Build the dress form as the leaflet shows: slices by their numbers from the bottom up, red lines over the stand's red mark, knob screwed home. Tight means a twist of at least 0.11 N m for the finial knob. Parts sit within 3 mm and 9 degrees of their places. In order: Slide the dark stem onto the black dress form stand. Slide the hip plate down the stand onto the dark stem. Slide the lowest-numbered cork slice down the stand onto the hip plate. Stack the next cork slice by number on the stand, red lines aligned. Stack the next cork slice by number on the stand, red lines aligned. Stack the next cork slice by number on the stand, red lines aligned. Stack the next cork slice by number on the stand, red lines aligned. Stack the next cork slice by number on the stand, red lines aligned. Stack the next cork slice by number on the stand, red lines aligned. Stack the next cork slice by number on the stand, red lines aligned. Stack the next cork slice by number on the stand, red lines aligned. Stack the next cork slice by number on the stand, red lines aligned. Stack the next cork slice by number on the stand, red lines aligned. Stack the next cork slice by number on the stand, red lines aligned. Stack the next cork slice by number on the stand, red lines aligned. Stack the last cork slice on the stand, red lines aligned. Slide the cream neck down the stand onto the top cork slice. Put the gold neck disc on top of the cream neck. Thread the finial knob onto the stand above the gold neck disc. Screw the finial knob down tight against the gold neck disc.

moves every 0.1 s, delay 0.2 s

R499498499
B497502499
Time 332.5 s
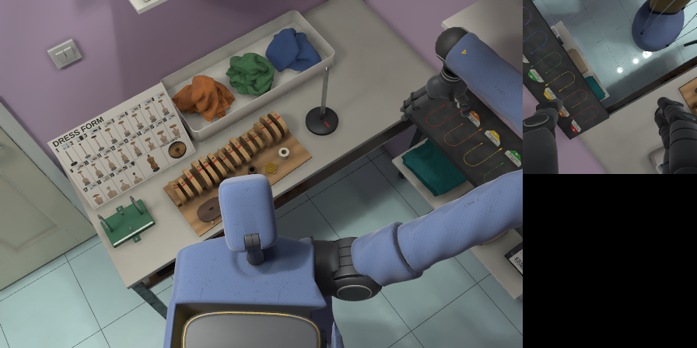C562 R612834475500600500400500504152t500408677i515590678m485590678e640723370

B490507497
R497498498 B480514494
B469521491
B460528488
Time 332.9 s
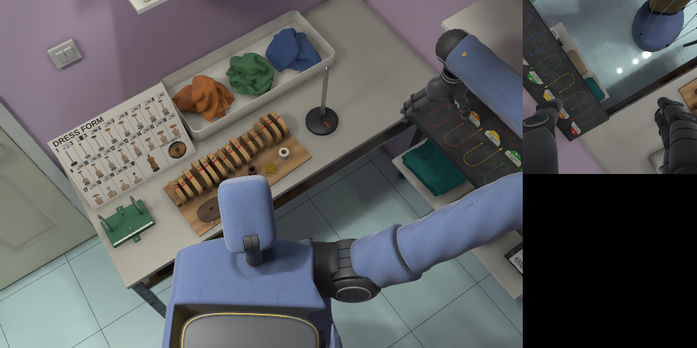C562 R610835470500600499400500505152t500408677i515590678m485590678e638722364

B454533486
B449536484
B446538483
B445539483
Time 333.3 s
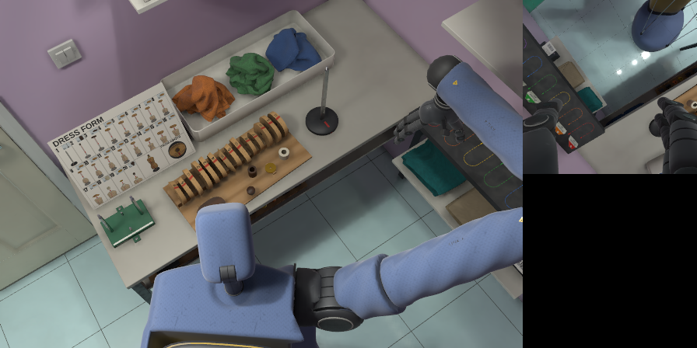C562 R602833449500600500400500508152t500408677i515590678m485590678e629722347

B447538484
B451535485
B457530487
B464525489
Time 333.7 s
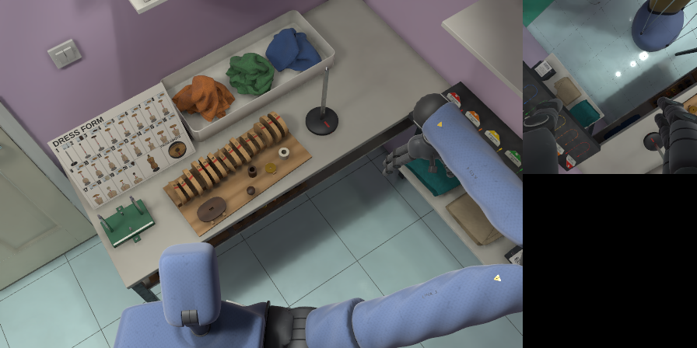C562 R589834419500600500401500513152t500408677i515590678m485590678e609723313

B474519492
B484511495
hold
hold
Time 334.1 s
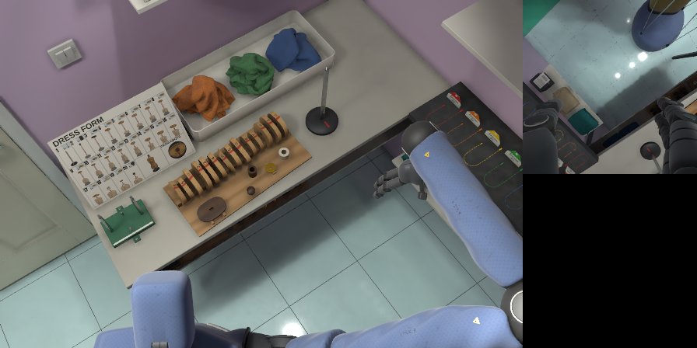C562 R583834406500600500401500516152t500408677i515590678m485590678e600723299

hold
hold
hold
hold
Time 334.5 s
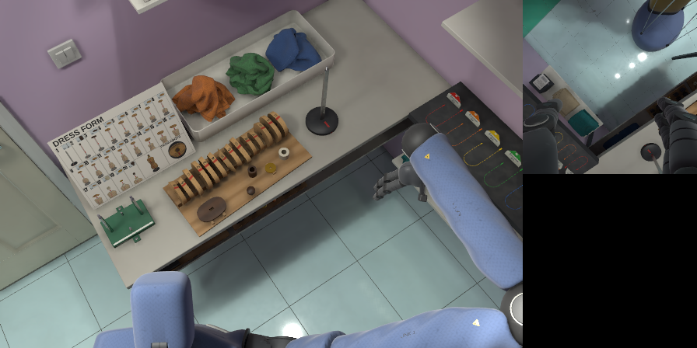C562 R584834406500600500401500516152t500408677i515590678m485590678e599723298

hold
hold
hold
hold
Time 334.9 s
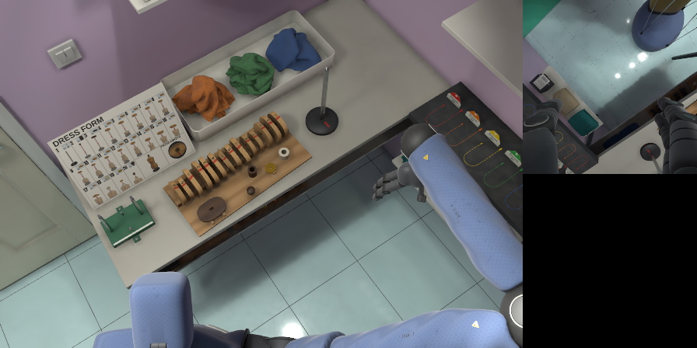C562 R583834406500600500401500516152t500408677i515590678m485590678e599723298

hold
R498497499
R499494499e502498501
R499489499e502493501
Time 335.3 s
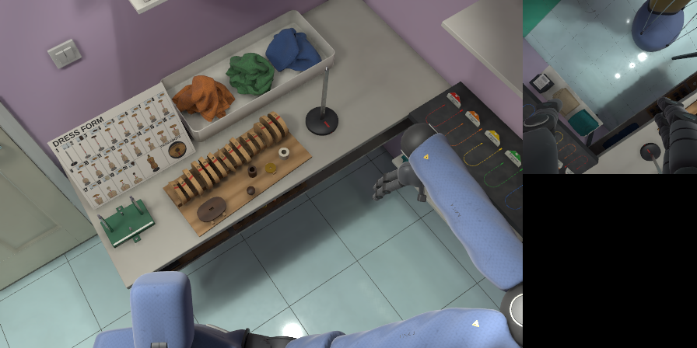C562 R583834406500600500401500516152t500408677i515590678m485590678e599723298

R499485499e502488501
R498482499e502485501
R498478499e502482501
R498474499e501480501
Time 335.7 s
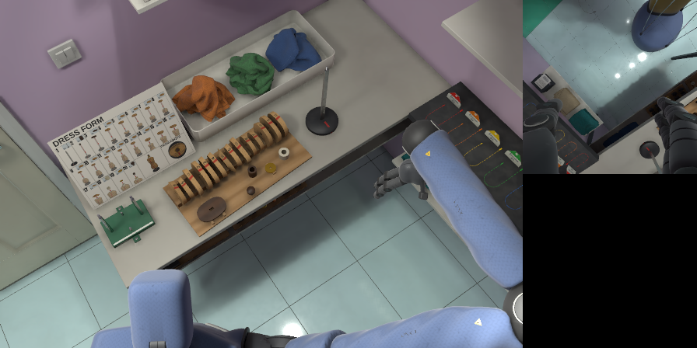C562 R583830406500600500401500516152t500408677i515590678m485590678e599719298

R499472499e500479500
R499473499e500480500
R499476499e501481501
R498478500e502482502
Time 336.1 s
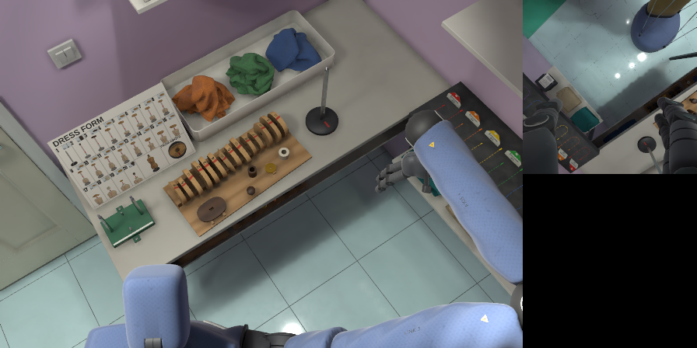C562 R583819406500600500401500516152t500408677i515590678m485590678e599710298

R498479500e503482502
R498478499e503481501
R499477499e502480501
R499476499e501480501
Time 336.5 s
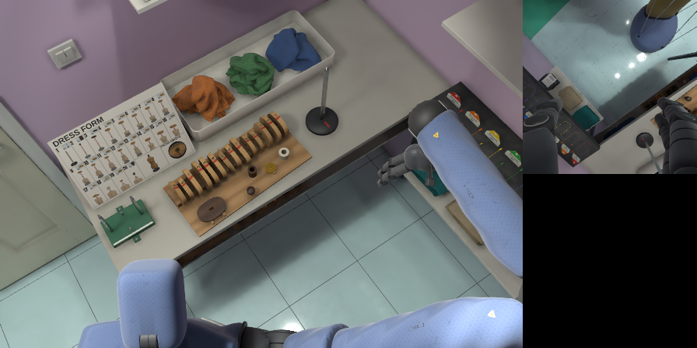C562 R583811406500600500401500516152t500408677i515590678m485590678e599701298

R498477499e502481501
R498476499e502480501
R498477499e502480501
R499478499e502481501
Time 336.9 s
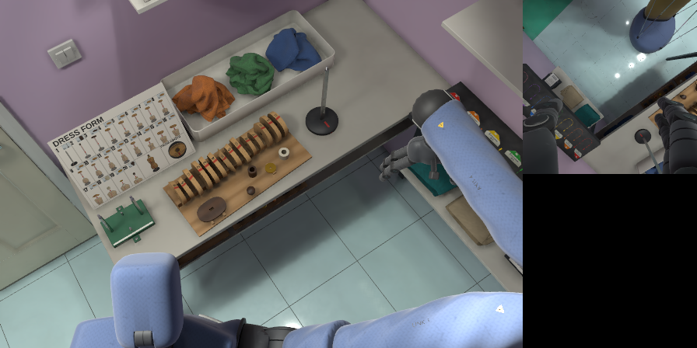C562 R583800406500600500401500516152t500408677i515590678m485590678e599690298

R499477499e502481501
R499476499e502481501
R498477499e502481501
R498477499e502481501
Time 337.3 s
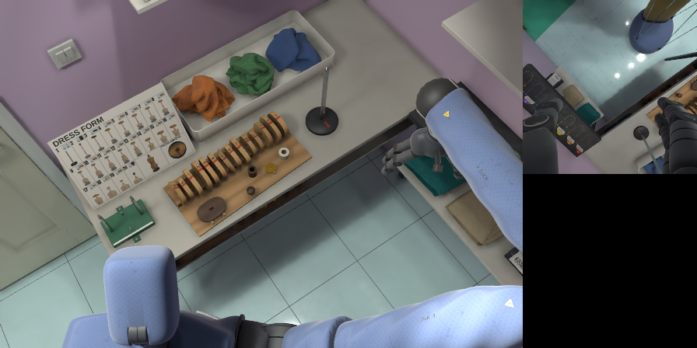C562 R583792406500600500401500516152t500408677i515590678m485590678e599683298

R498477499e502481501
R498476499e502481501
R498478499e502482501
R498479499e502482501
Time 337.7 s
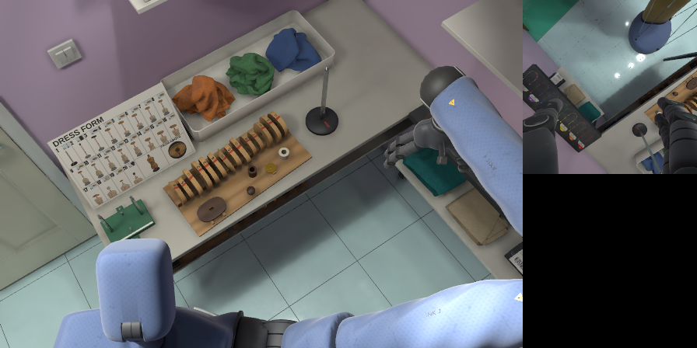C562 R583784406500600500401500516152t500408677i515590678m485590678e599674298

R498479499e502482501
R499478499e502482501
R499478499e502482501
R498477499e502482501
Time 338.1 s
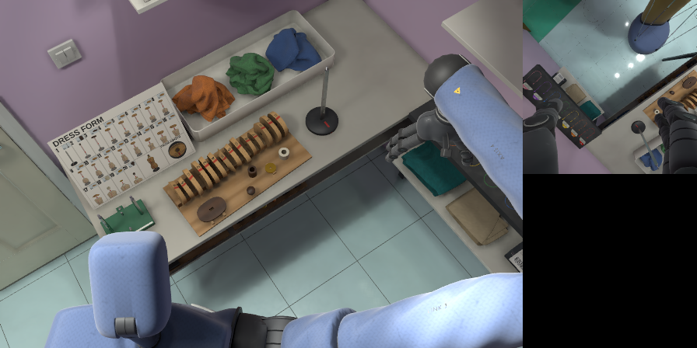C562 R583775406500600500401500516152t500408677i515590678m485590678e599666298

R498477499e502481501
R498477499e502481501
R498478499e502481501
R498478499e502482501
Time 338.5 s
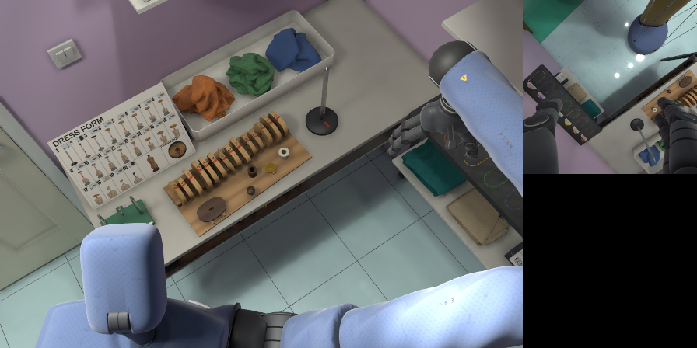C562 R583766406500600500401500516152t500408677i515590678m485590678e599657298

R498479498e503483501
R498482498e504484502
R498486499e504487502
R499491499e503493502
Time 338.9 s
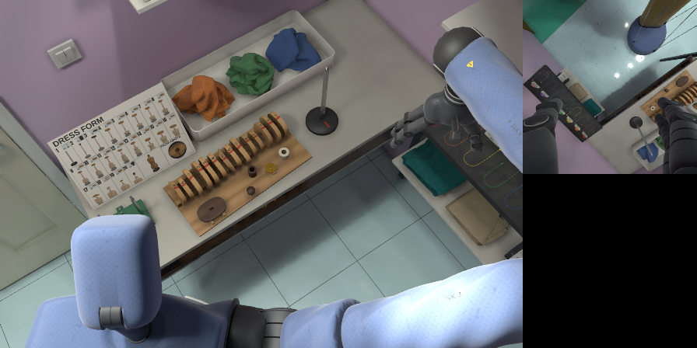C562 R583757406500600500401500516152t500408677i515590678m485590678e599647298

Re503499501
hold
hold
hold
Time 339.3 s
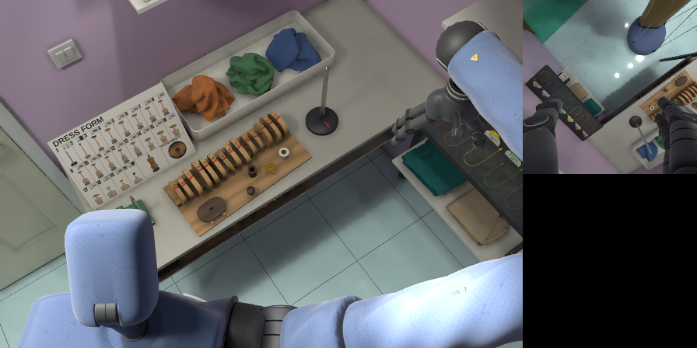C562 R583756406500600500401500516152t500408677i515590678m485590678e599644298

R502501497501501500500t500507500i500493500m500493500
R509506494502502501500t500512500i500488500m500488500
R521514490504503503500t500511500i500489500m500489500
R532521486506504504500t500509499i500490499m500490499
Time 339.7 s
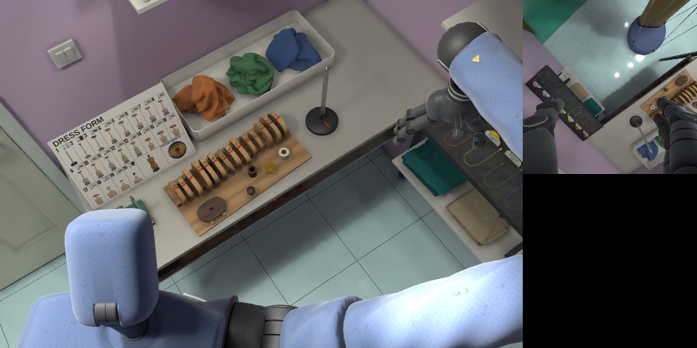C562 R584756405500600500401499517150t500413677i515586679m485586679e600645298

R538530483507506504500t500507499i500489499m500489499
R539536482508506505500t500506500i500489500m500489500
R535543484508506505500t500506500i500488500m500488500
R529548486507505505500t500507500i500487500m500487500
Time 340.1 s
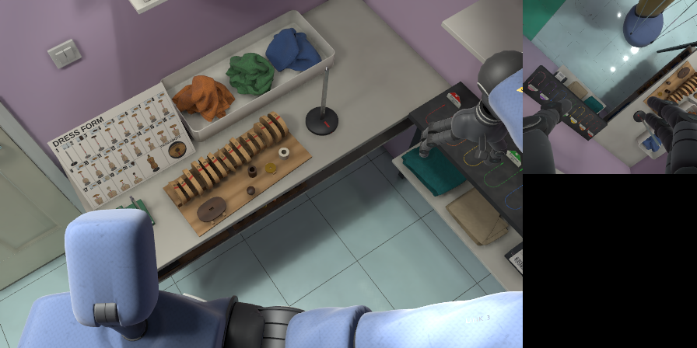C562 R601769400492599511403490524120t500426677i515569678m485569678e615665282

R521553490507505505500t500508500i500488500m500488500
R514556494507504505500t500508500i500488500m500488500e518557476
R506558498506503505500t500509500i500488500m500488500e512544485
R499558502506502505500t500509500i500488500m500488500e510539491
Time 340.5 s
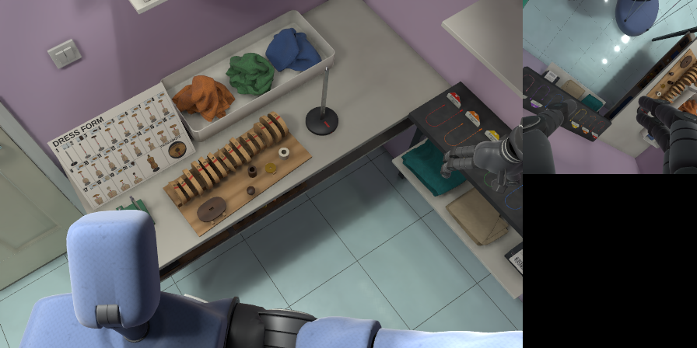C562 R610788396485597520406479528100t500434677i515556678m485556678e624686272

R492558506506501505500t500510500i500488500m500488500
R486557509505500505500t500510500i500495500m500495500
R480555512505499505500t500510500i500496500m500496500
R476553516505498504500t500512500i500498500m500498500
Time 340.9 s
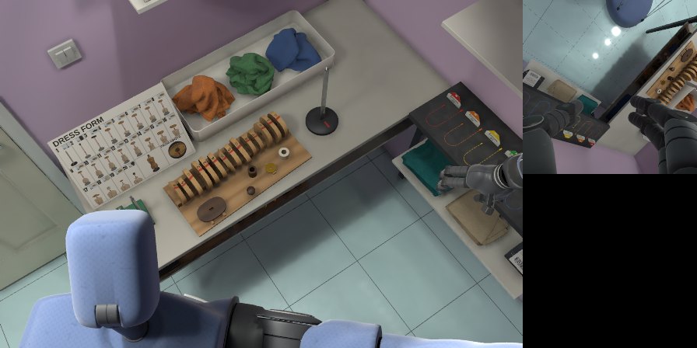C562 R610813398477593528409469528074t500445677i515542678m485542678e629704268

R471549518505498504500t500501500
R466545520504498504500t500508499i500492499m500492499
R463540522504497503500t500501500i500499500m500499500
R460537523504496502500t500510499i500495499m500495499
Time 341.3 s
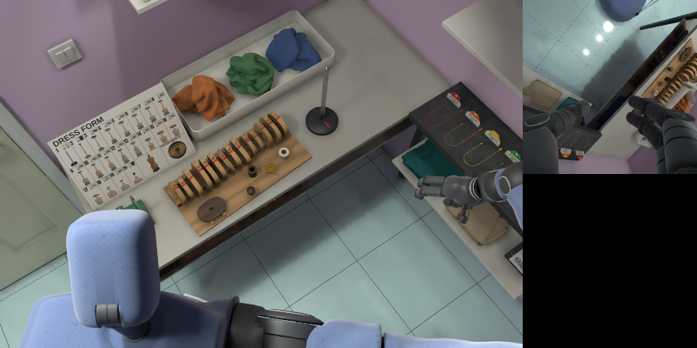C562 R599835405469590532411461524063t500454677i515539678m485539678e632725271

R457534524503496502500t500501500i500502500m500502500
R454532524503495502500t500501500i500503500m500503500
R452528526503495501500
R450525526503495501500
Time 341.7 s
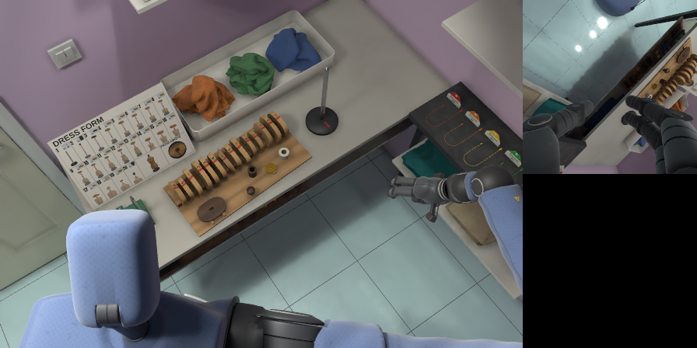C562 R583850415464587534412456517053t500460676i515536677m485536677e632757278

R448523525503494500500
R448521525503493500500
R447519525503493499500
R445517525503493499500
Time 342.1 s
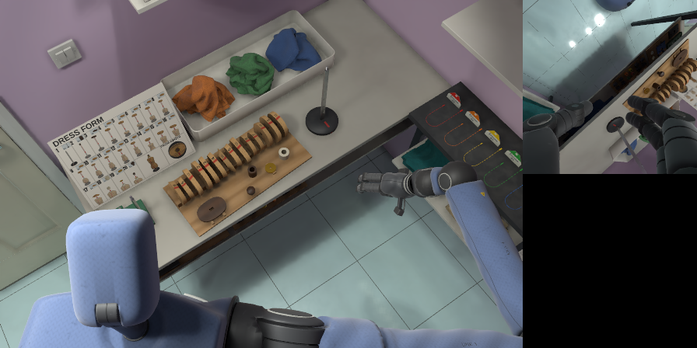C562 R559863426459585534411455506056t500460676i515539678m485539678e624787293

R444514524503492499500
R444513523503492498500
R443512522504491497500
R442511521504491496500
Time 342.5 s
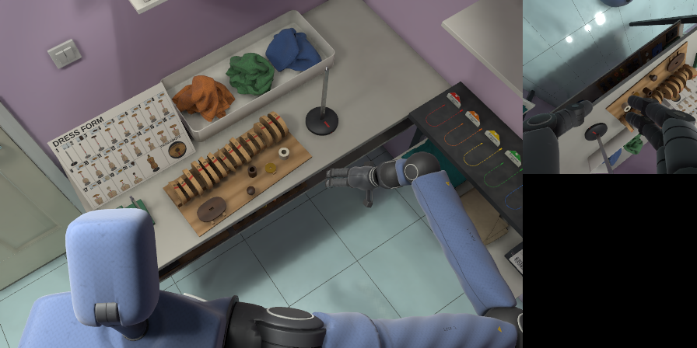C562 R539869435456584533411455495057t500460676i515539678m485539678e617800305

R442511521504490495500
R442511520505490495500
R441510520505489493500
R442510519506488492500
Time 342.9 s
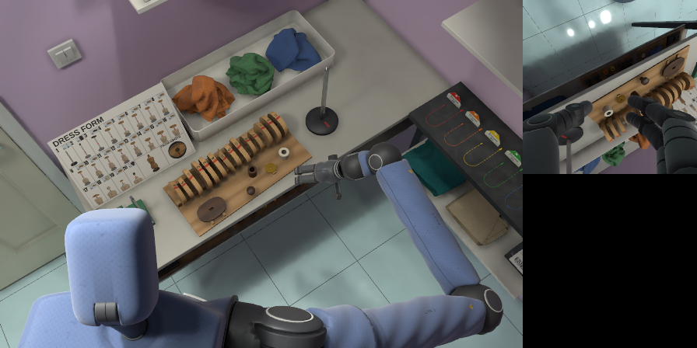C562 R512875445457584532410462478057t500460676i515539678m485539678e602815325

R443510519506487490500
R445510518507486488500
R451511518509485486500
R458514516509485486500
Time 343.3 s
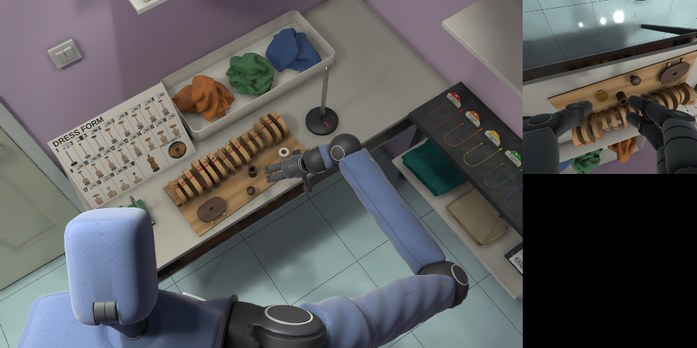C562 R489880453462587532412477459057t500460676i515539678m485539678e588823343

R468515513507488488500
R477514511506491490500
R487512506504495494500
R493508503502498497500
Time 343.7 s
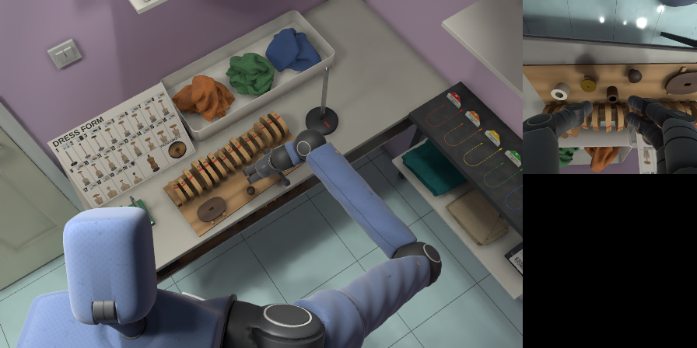C562 R475887459471589535419497442057t500460676i515539678m485539678e577826353

hold
R499500500
R499499499
hold
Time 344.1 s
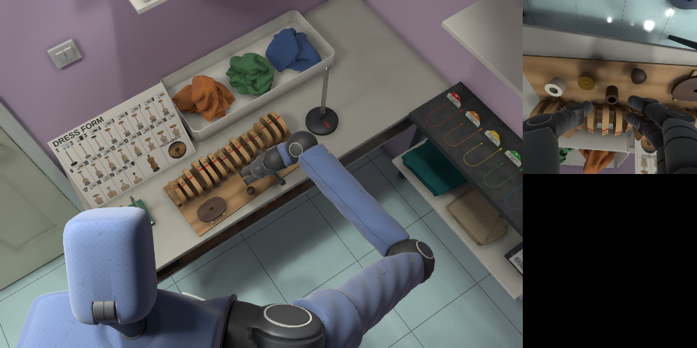C562 R474889460473589536420500440057t500460676i515539678m485539678e576827354

hold
hold
hold
R498497498
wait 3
Re503497501
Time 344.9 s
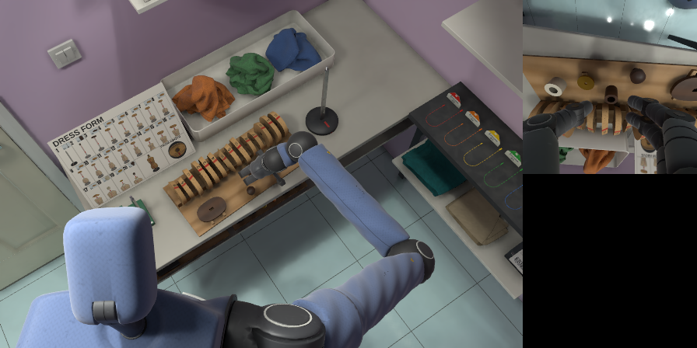C562 R474889459473589536420500440057t500460676i515539678m485539678e576827354

Re510487506
Re515478510
Re516474512
Re515474512
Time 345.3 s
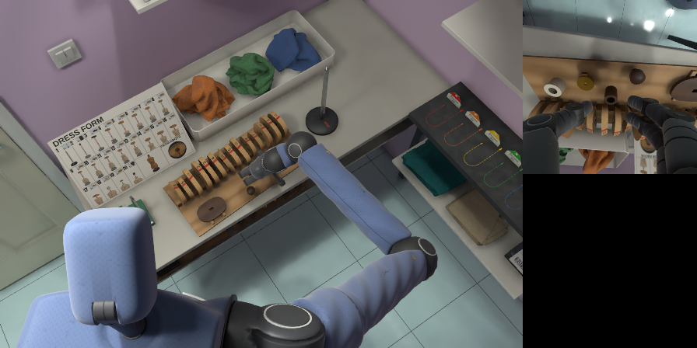C562 R474889459473589537420500440057t500460676i515539678m485539678e577825355

Re515474512
Re513474512
Re512474512
R500498500e511474512
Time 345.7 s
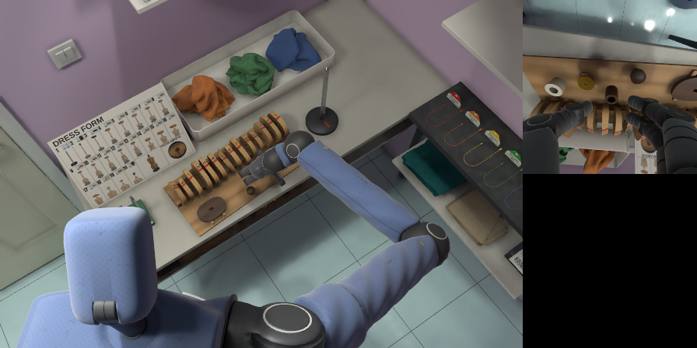C562 R473889459473589537420500440057t500460676i515539678m485539678e583814361

Re510474513
Re509473513
Re508473512
Re507473512
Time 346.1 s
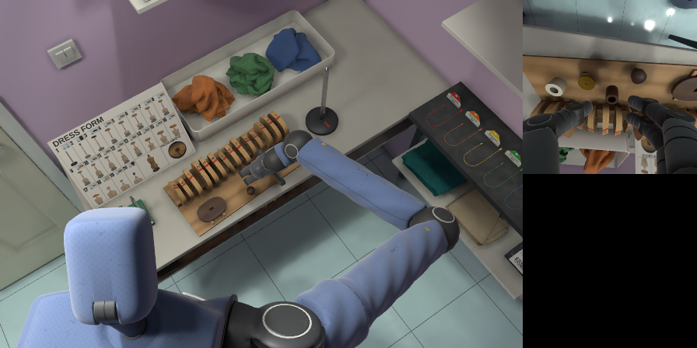C562 R473889460473589537420500440057t500460676i515539678m485539678e587804367

Re506474512
Re505474513
R500498499500500500500e504473513
Re503473513
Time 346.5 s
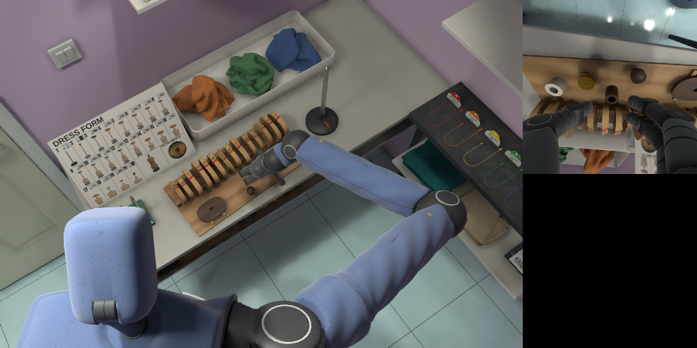C562 R473889460473589537420500440057t500460676i515539678m485539678e589790374

Re501474513
Re500473514
Re499473514
Re498473514
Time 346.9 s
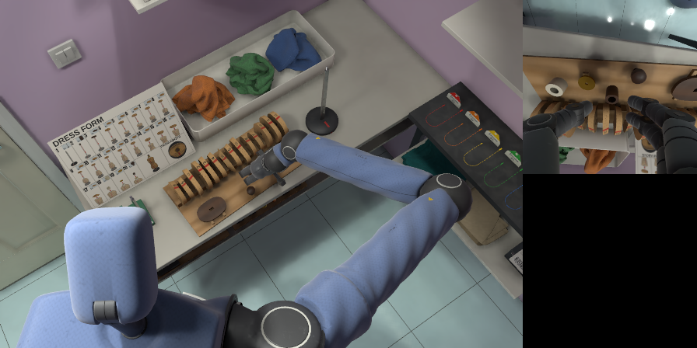C562 R473889459473589537420500440057t500460676i515539678m485539678e590779380

Re498474513
R499498500e496473514
Re494473515
Re493473515
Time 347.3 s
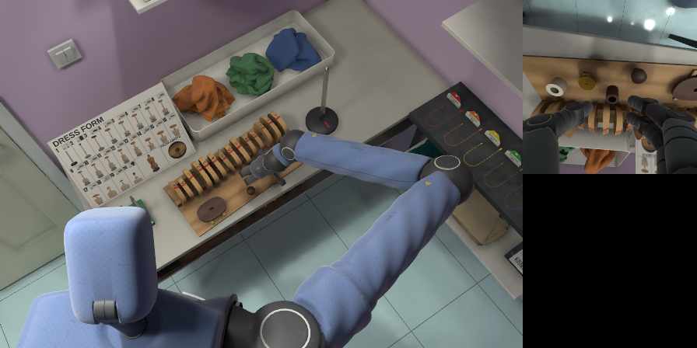C562 R473889459473589537420500440057t500460676i515539678m485539678e588768386

Re494478512
R499498499
hold
hold
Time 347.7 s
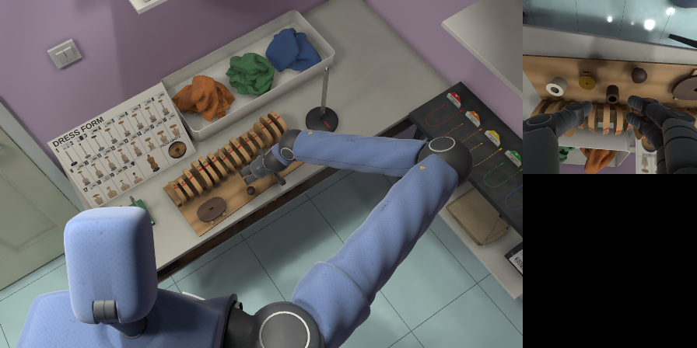C562 R473889460473589536420500440057t500460676i515539678m485539678e585759391

R498502500t500505500i500496500m500496500
R496507502
R493514505i500496500m500496500
R491519507t500504500i500496500m500496500
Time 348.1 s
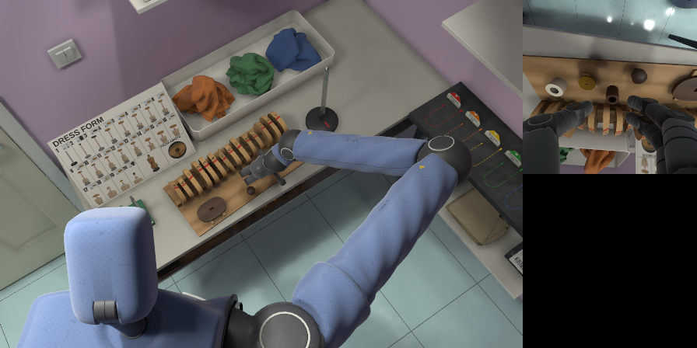C562 R473890460473589536420500440053t500462676i515537678m485537678e585759391

R491522508t500505499e487514508
R492521508t500502500
R494516507t500505499i500496500m500496500
R494512504t500511497i500491498m500491498
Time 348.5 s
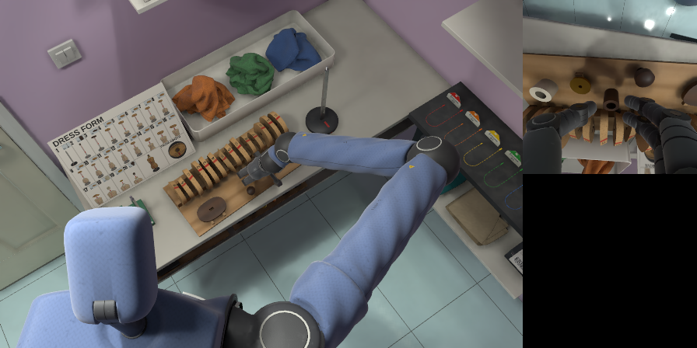C562 R470899463473589536420500440043t500467676i515533678m485533678e579765394

R496507502t500499501i500500501m500500501
R498504501
Rt500493502i500504501m500504501
Ri500502500m500502500
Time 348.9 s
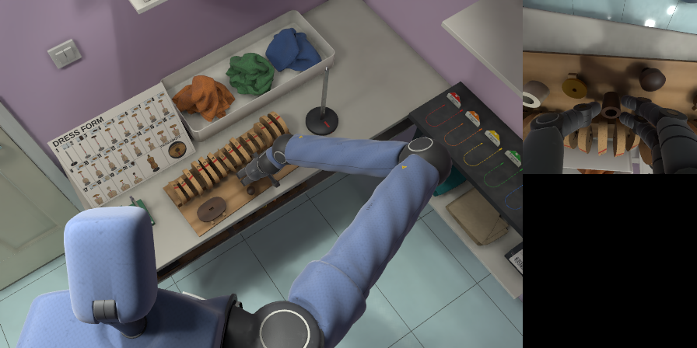C562 R468903465473589536420500440035t500472676i515529678m485529678e577768395

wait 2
Rt500504500i500496500m500496500
Rt500512500i500488500m500488500
Rt500512500i500488500m500488500
Rt500505500i500497500m500497500
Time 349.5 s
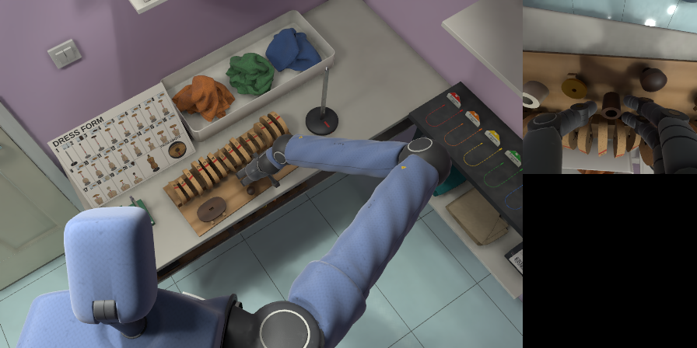C562 R468904465473589536420500440038t500469677i515530678m485530678e577769395

Rt500503499i500498499m500498499
Rt500506497i500496498m500496498
Rt500507497i500493498m500494498
hold
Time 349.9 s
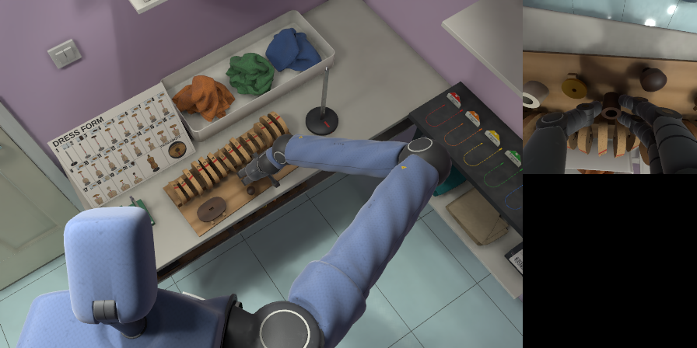C562 R468904465473589536420500440025t500476677i515524678m485523678e577769395

Rt500507498i500493498m500494498
hold
hold
R499496500m500495499
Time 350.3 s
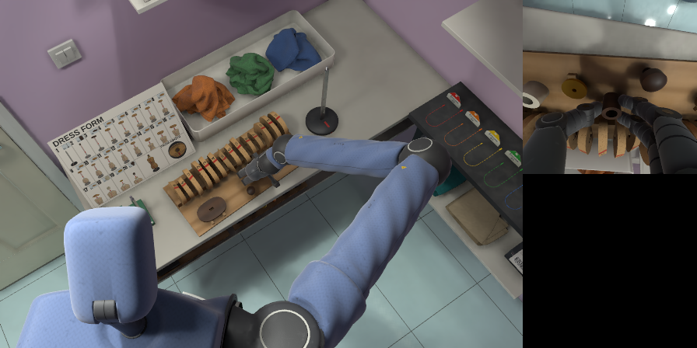C562 R468904465473589536420500440023t500477676i515523678m485522678e577769395

R499491500
R499481500
R500470500e506482500
R504457503e510472499
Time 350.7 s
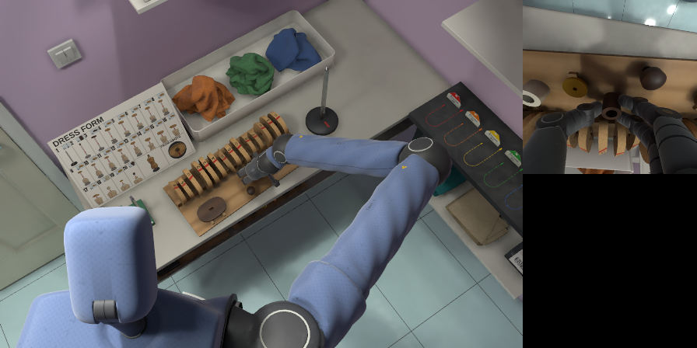C562 R468902465473589536420500440023t500477676i515523678m485522678e578767395

R508448505e512468497
R516443512500501499500e515465494
R523442518e516463492
R527443524e515464491
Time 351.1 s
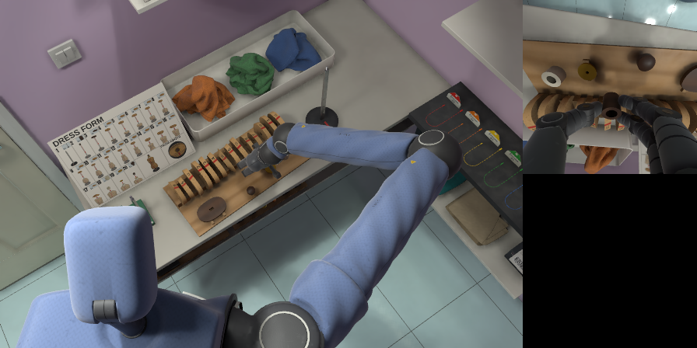C562 R471884467473589537420500440023t500477676i515523678m485522678e583754394

R530446526499501500500e515464490
R532446529
R533447529
R534448529
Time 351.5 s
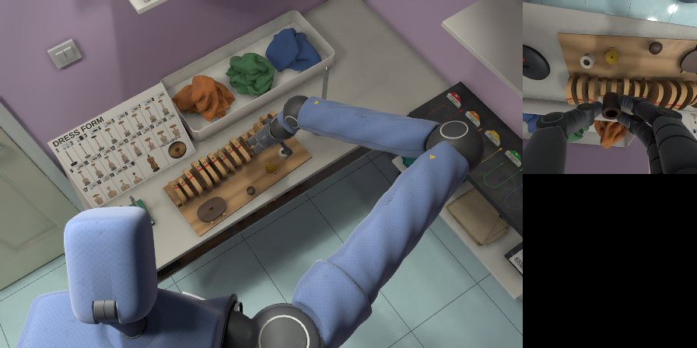C562 R483861477473589537419500442023t500477676i515523678m485522678e590739390

R535449529500501500500e508473491
R536450529500502500500e506473492
R536452530500502499500e504474493
R537457530500503499500
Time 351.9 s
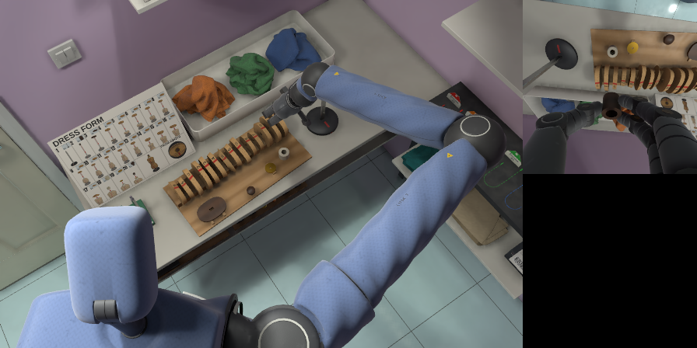C562 R496843488473589537419500442023t500477676i515523678m485522678e593730386

R538461530500503499500
R535472526500503500500
R529483521500503500500
R519492513
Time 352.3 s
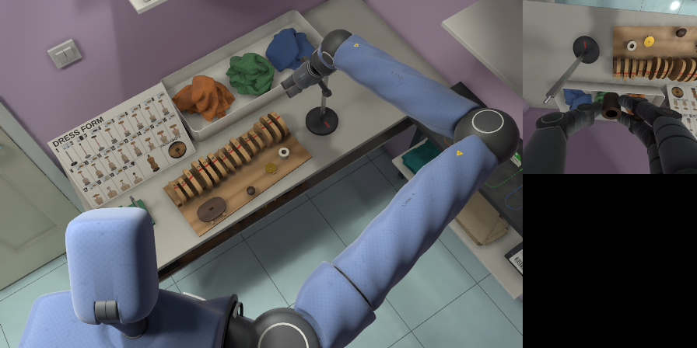C562 R513823503475589538416500445023t500477676i515523678m485522678e595720383

R510496507
R503499502
hold
R498498499501501499500
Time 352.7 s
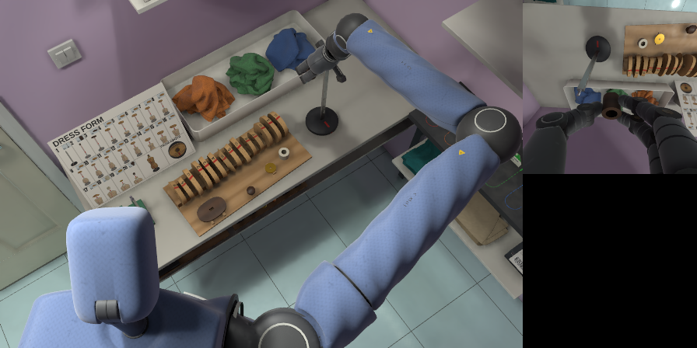C562 R521821509476589538415500447023t500477676i515523678m485522678e594720383

hold
hold
hold
R503499502
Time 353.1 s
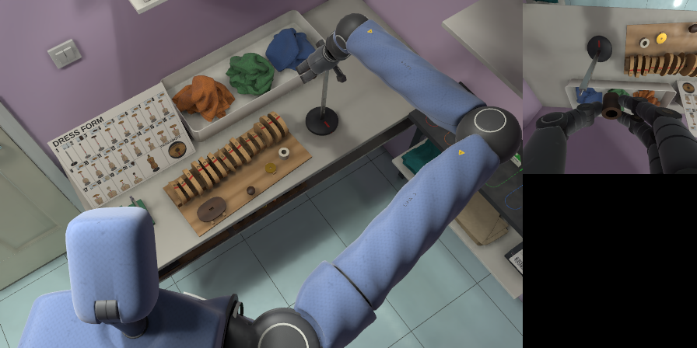C562 R521821509476589539415501448023t500477676i515523678m485522678e595719383

R508498506499500500500
R514498511e494499507
R517498515499500500500
R520498517499500500500
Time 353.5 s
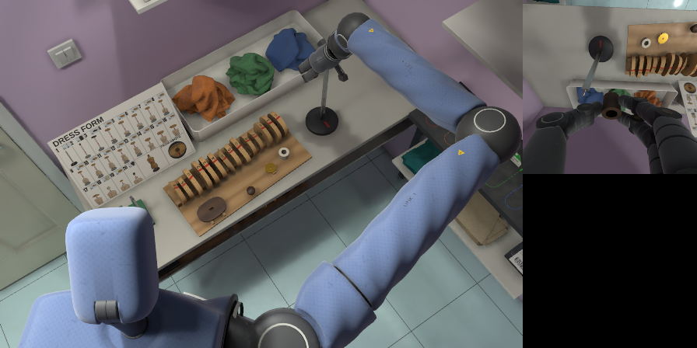C562 R523821510477589539415500448023t500477676i515523678m485522678e594720384

R519499515499500500500
R514501512499500500500
R509505507
R504508503
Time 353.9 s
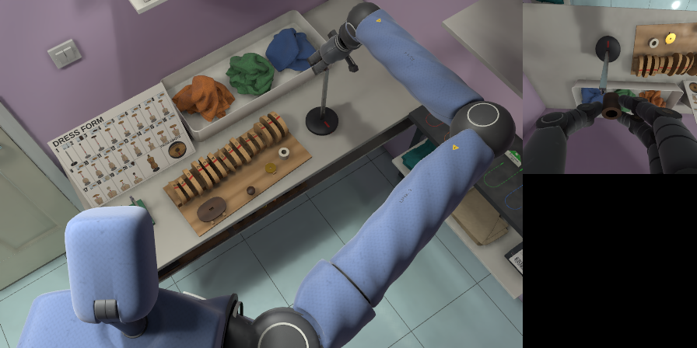C562 R531821518476590537415499447023t500477676i515523678m485522678e591719387

R501510500
R499509499
R498507499
R498502499
